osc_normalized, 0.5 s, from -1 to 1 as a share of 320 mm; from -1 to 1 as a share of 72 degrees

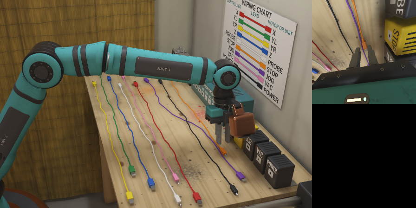R 913 -154 890, 1 -15 -99, 99 11 0, 20. Camera 518 -1138 1587, 15 87 -48, 99 -17 0

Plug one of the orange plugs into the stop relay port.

[0.003, -0.012, -0.066, 0.000, 0.000, 0.000, 0.63]
